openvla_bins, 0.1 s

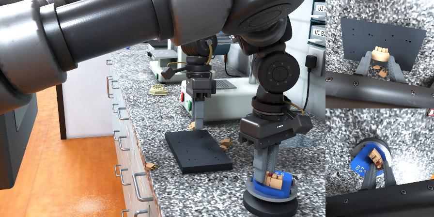R 199 127 731, 0 95 32, -82 18 -54, 16. L 91 37 985, 0 99 17, -9 -17 98, 37. Camera 429, 0 -95 -32

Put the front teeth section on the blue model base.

128 128 128 128 128 128 73 128 130 109 114 93 123 1
